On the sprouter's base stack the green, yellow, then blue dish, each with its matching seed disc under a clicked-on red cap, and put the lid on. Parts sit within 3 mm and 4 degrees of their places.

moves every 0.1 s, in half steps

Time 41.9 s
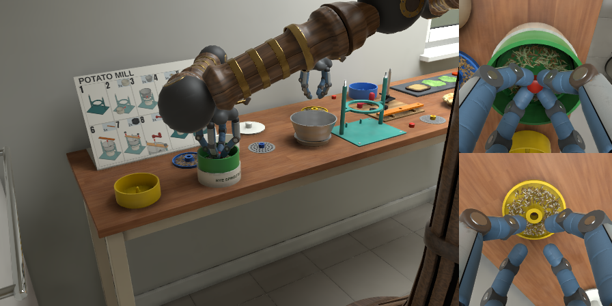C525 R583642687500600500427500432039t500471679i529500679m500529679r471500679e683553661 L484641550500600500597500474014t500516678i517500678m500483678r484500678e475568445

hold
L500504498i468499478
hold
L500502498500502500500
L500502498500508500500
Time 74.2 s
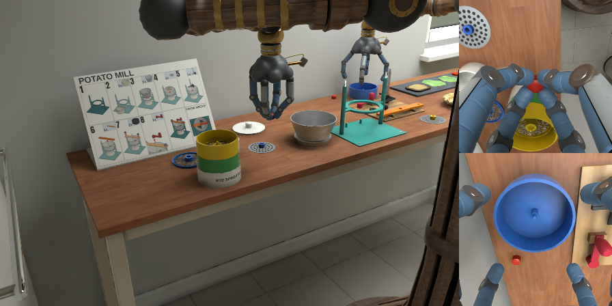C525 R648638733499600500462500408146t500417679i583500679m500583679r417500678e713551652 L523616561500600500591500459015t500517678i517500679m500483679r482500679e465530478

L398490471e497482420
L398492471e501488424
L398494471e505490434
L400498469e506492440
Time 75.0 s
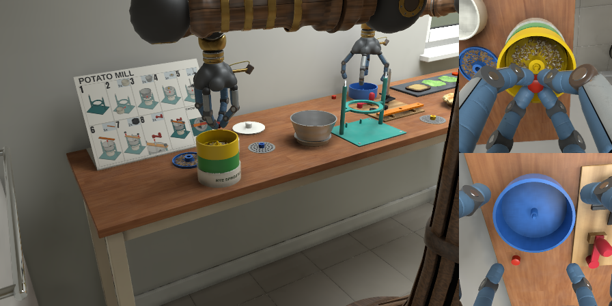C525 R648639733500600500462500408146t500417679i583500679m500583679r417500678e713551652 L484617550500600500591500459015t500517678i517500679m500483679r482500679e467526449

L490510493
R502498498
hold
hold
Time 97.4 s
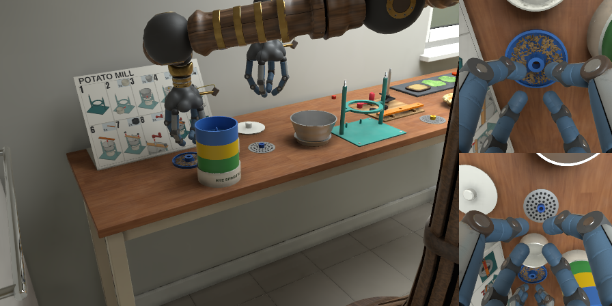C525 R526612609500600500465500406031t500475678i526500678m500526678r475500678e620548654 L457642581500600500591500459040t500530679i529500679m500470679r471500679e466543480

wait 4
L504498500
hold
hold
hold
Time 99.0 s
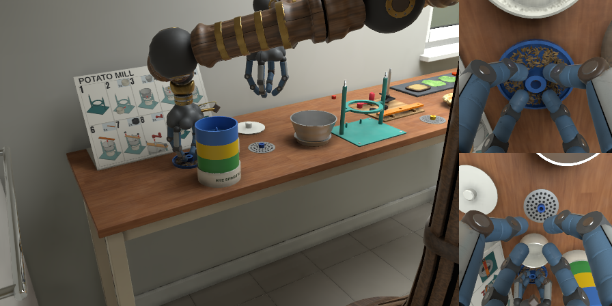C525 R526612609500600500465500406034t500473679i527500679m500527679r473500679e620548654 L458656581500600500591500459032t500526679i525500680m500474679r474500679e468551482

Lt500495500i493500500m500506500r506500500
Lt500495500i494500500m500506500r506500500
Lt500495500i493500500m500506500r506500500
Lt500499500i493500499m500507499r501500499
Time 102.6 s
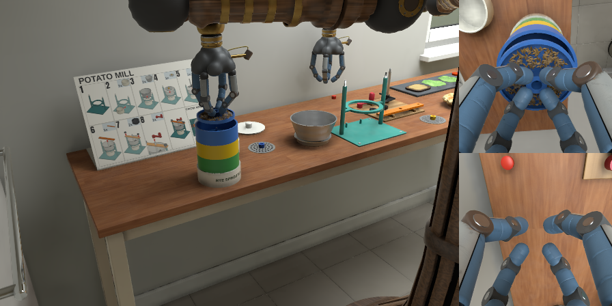C525 R603633715500600499465499406034t500473679i527500679m500527679r473500679e691551660 L484606550500600500591500459020t500521679i518501679m500481679r479500679e467521448

R557526576
R551532570
R544536559
R529532538e484512499
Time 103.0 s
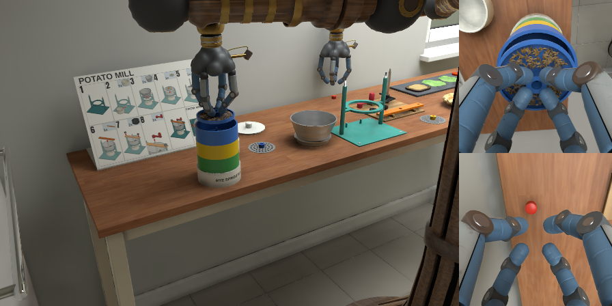C525 R614641730500600499465499406034t500473679i527500679m500527679r473500679e689554659 L484606550500600500591500459020t500521679i518501679m500481679r479500679e467521448

R513524517e484508501
R504510502e488506501
Re494502500
R500498496
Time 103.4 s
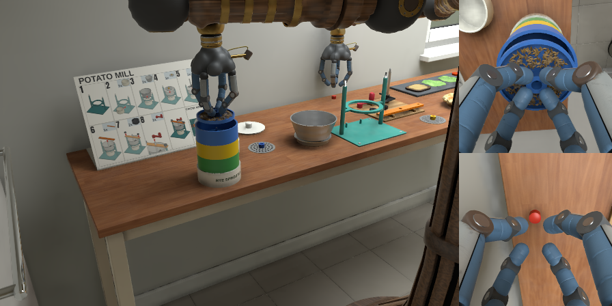C525 R615643732500600500465500406034t500473679i527500679m500527679r473500679e689555659 L484606550500600500591500459020t500521679i518501679m500481679r479500679e467521448

hold
Lt499488493m499516491
hold
R498496496 L500498496
R496496496 L498500496
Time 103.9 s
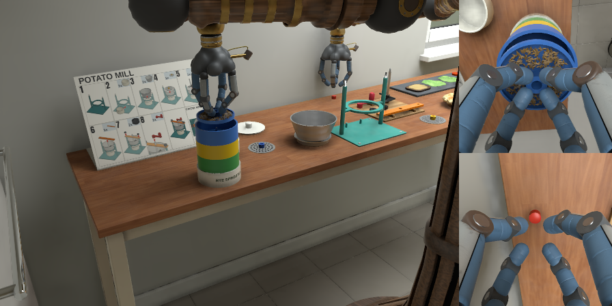C525 R614644731500600500465500406034t500473679i527500679m500527679r473500679e689555659 L484606550500600500591500459020t500520678i518501679m499481679r479500679e467521448

L498500496
hold
hold
hold
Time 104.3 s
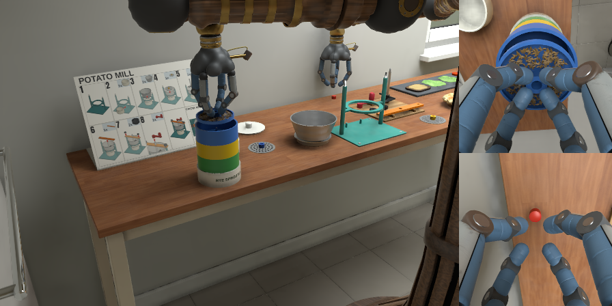C525 R614644731500600500465500406034t500473679i527500679m500527679r473500679e688555659 L483606550500600500591500459020t500520678i518501679m499481679r479500679e467521448

R502508498 L502510496
R504520498 L504522496
R504536500 L504526496
R504548500 L502526498
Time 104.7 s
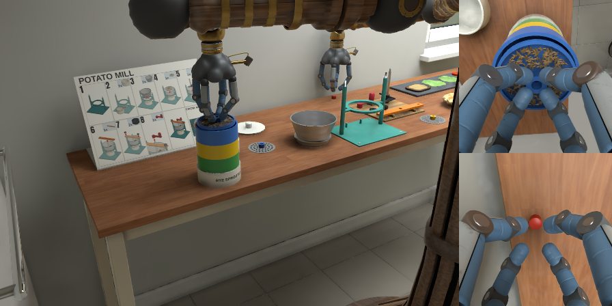C525 R615650732500600500465500406034t500473679i527500679m500527679r473500679e687558659 L484611550500600500591500459020t500520678i518501679m499481679r479500679e467524448

R502548498 L500524498
R502538498t500503500i497500500m500497500r503500500e484514497 L500522498
R500524498t500505500i495500500m500495500r506500500 L500520498
R502512498t500505500i495500500m500495500 L502520496
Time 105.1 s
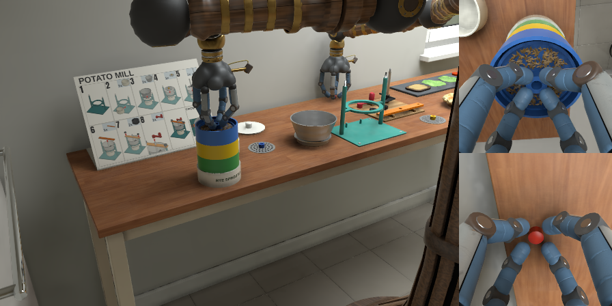C525 R615658732500600500465500406028t500477679i524500679m500524679r476500679e685562658 L484617550500600500591500459020t500520678i518501679m499481679r479500679e467528448

R500504496t500505500i494500500m500494500r506500500 L502520496e497508508
Rt500505500i494500500m500494500r506500500 L500520498t499488494m500516492
Rt500505500i494500500m500494500r506500500 L500518498
Rt500506500i494500500m500494500r506500500 L500514498
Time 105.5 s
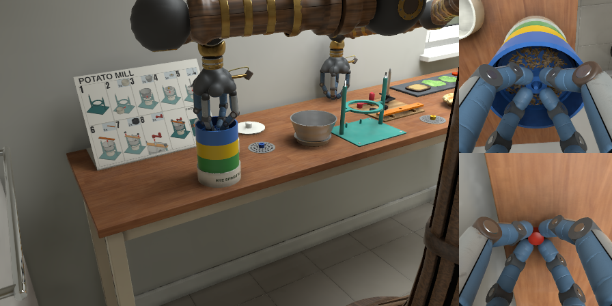C525 R615658732500600500465500406018t500482680i519500680m500519680r482500680e685563658 L484621550500600500591500459020t500520678i518500679m499481679r479500679e467530449

Rt500503498i495500497m500495497r505500497 L500508498
Rt500507495i489500493m500488493r511500493
Rt500511492i483500489m500482489r517500489
Rt500512493i482500489m500482489r518500489
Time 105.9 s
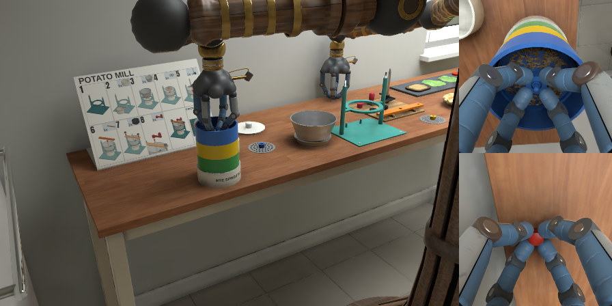C525 R615658732500600500465500406015t500483678i518500679m500517679r483500679e685563658 L484622550500600500591500459020t500520678i518500679m499481679r479500679e467530449

R500496498 Lt499491495i487501493m500512493r515500492
R500484498 Lt500497499i495500498m500504498r505500498
R497470492 L502498498t500501500i501500500m500499500r499500500
R480456469 Lt500501500i501500500m500499500r499500500
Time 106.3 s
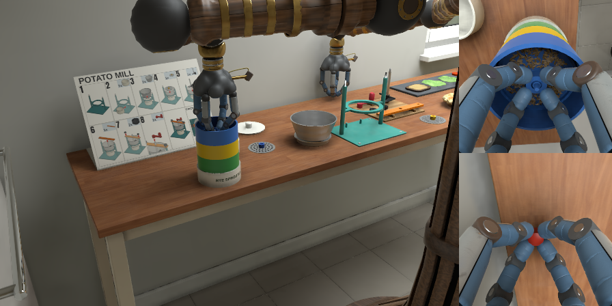C525 R614654731500600500465500406015t500483678i518500678m499517679r483500679e686562658 L484622550500600500591500459024t500522679i520500680m499479679r477500680e467530449

R462450443 L500498496t500502500i502500500m500499500r498500500
R449452426e508484503 L500486496t500502499i502500499m500498499r498500499
R443458418e500486504 L500470496t500505499i506500499m500494499r495500499
R440462414e492490503 L500444496t500504500i506500500m500494500r496500500
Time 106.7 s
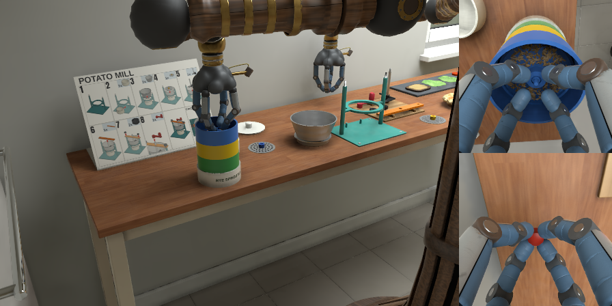C525 R602644714500600501465501406015t500483678i518500678m499517679r483500679e690558659 L484617550500600500591500459031t500526678i524500678m499475678r474500679e467529448

R440466414e486496503 L501424490r498500500
R440468414498500502500e478496506 L505424462
R438470412e471496508 L507436432
R438468410e465498508 L506454410
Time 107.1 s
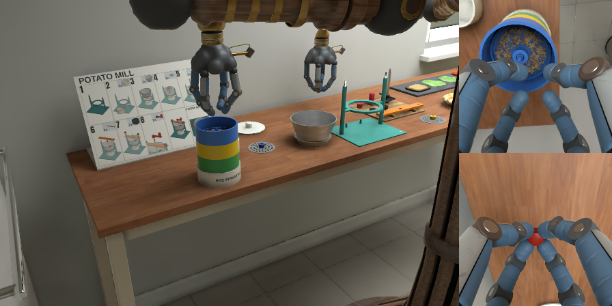C525 R588638695500600501465501406015t500483678i518500678m499517679r483500679e688557660 L485601540499600500591501459035t500527679i527500679m499473679r473500679e470519439

R438470412e461500507 L507470398
R438472414e453498509 L509480394
R440474414i483499491m501483490e449498509 L509486394
R440474414e445496508 L509492396
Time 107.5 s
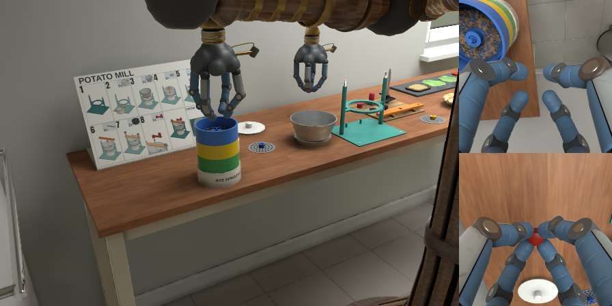C525 R575632676500600501465501406015t500483678i518500679m500517679r483500679e680556661 L486597516499600501591501459035t500527679i527500679m499473679r473500679e481515415

R440474416 L509500398
R440474416 L508514406
R440474414 L509528420
R440476414e430498501 L507532450
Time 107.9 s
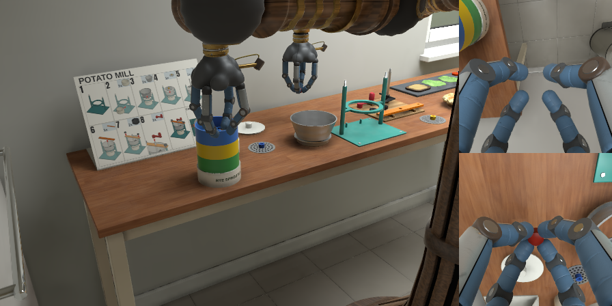C525 R560626656500600501465500406015t500483678i518500679m500517679r483500678e667556662 L488602497500600501591501459035t500527679i527500679m499473679r473500679e495518395

R442478416e426490501 L503526480
R440478416 L502514496
R440476416 L502504500
R442476414
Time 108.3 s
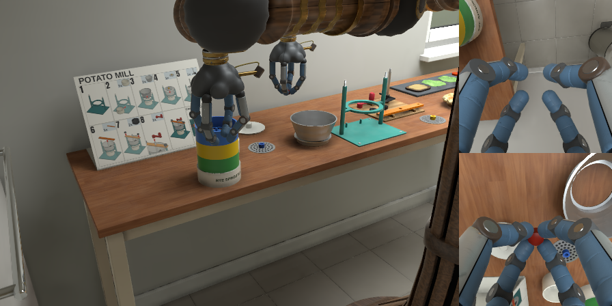C525 R546621637500600500465500406015t500483678i518500679m500517679r483500678e650554661 L488605496500600500591500459035t500527679i527500679m499473679r473500679e497520393

R444476414e417492486
R442476414e411488482
R440476414e411490478
R442478414e410494472
